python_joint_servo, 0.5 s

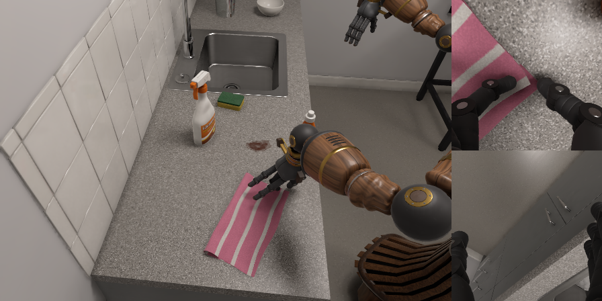R joints 53 0 61 0 -114 -90, 699 -237 166, 0 0 -100, 0 100 0, 126, tips 0 -75 145, 23 74 147, 0 74 147, -23 74 147. L joints -23 72 108 63 -66 87, 408 502 29, 15 0 -99, -37 -93 -5, 22, tips 0 20 145, 23 -103 129, 0 -19 146, -23 -102 129. Torso joints 878. Camera 8 1060 878, 54 -44 -72, -63 -78 0
right.servo_j([0.922, 0.000, 1.070, 0.000, -1.993, -1.571])
right.gripper.move(0.126)
right.move_thumb(0.000, -0.075, 0.145)
right.move_index(0.023, 0.074, 0.147)
right.move_middle(0.000, 0.074, 0.147)
right.move_ring(-0.023, 0.074, 0.147)
left.servo_j([-0.397, 1.260, 1.893, 1.106, -1.150, 1.520])
left.gripper.move(0.022)
left.move_thumb(0.000, 0.020, 0.145)
left.move_index(0.023, -0.103, 0.129)
left.move_middle(0.000, -0.019, 0.146)
left.move_ring(-0.023, -0.102, 0.129)
torso.move(0.878)

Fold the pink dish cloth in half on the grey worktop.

left.servo_j([-0.371, 1.210, 1.869, 1.079, -1.177, 1.485])
left.gripper.move(0.007)
left.move_thumb(0.000, 0.013, 0.145)
left.move_index(0.023, -0.102, 0.129)
left.move_middle(0.000, -0.011, 0.146)
left.move_ring(-0.023, -0.103, 0.129)
